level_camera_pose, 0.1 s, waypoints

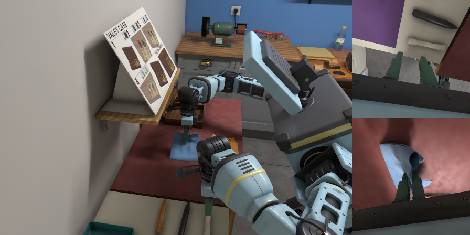R 55 749 1047, -2 99 -12, 8 12 99, 6. L 107 666 588, 1 100 -1, 15 1 99, 34. Base. Camera 818, 1 52 85, 100 -2 0
R514687512498599488508512599006 L527667397501600499515501599034 B500500500

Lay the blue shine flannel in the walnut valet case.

R518679515491599489509512599005 L527667397501600499516501599034 B499500500
